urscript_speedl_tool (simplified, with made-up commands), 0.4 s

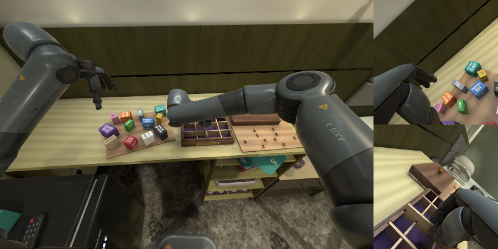R 84 489 465, 11 99 6, 96 -12 25, 0, tips 17 40 122, 24 55 124, 6 53 124, -14 43 56. L -296 293 421, 0 100 0, -2 0 -100, 96, tips 17 13 122, 29 -106 123, 6 -107 125, -18 -107 121. Base. Camera 559, 0 73 69, 100 0 0

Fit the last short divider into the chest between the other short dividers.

right: speedl(in_tool([0.000, -0.001, 0.011, -0.01, -0.03, 0.23]), a=5)
right: rq_move(255)
right: set_thumb([0.002, -0.001, 0.003])
right: set_index([0.000, 0.000, 0.000])
right: set_middle([0.000, 0.000, 0.000])
right: set_ring([0.000, 0.000, 0.000])
left: speedl(in_tool([0.000, 0.000, 0.000, 0.00, 0.00, 0.00]), a=5)
left: rq_move(0)
left: set_thumb([0.000, 0.000, 0.000])
left: set_index([0.000, 0.000, 0.000])
left: set_middle([0.000, 0.000, 0.000])
left: set_ring([0.000, 0.000, 0.000])
set_base([0.000, 0.000, 0.000])
